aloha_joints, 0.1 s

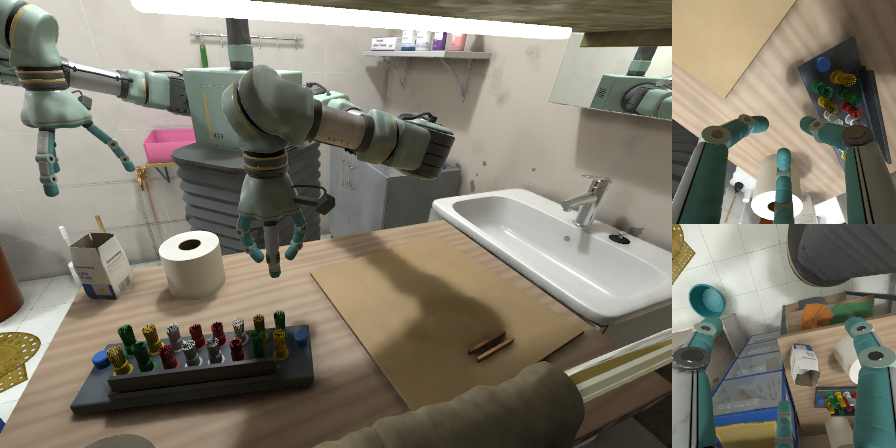R joints 105 25 -84 104 -116 123 128, 449 -81 202, 0 0 -100, 0 100 0, 142, tips 0 -82 147, 71 41 147, -71 41 147. L joints 82 62 -67 112 -138 135 32, 437 345 119, 0 0 -100, 84 55 0, 42, tips 0 29 146, 25 -14 147, -25 -15 146. Torso joints 262. Base. Camera 784 590 413, -81 -32 -48, -38 92 3
[1.432, 1.081, -1.170, 1.948, -2.407, 2.351, 0.565, 0.29, 0.000, 0.029, 0.146, 0.025, -0.014, 0.147, -0.025, -0.015, 0.146, 1.839, 0.444, -1.461, 1.809, -2.025, 2.144, 2.230, 1.00, 0.000, -0.082, 0.147, 0.071, 0.041, 0.147, -0.071, 0.041, 0.147, 0.262, 0.000, 0.000, 0.000]

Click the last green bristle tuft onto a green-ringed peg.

done
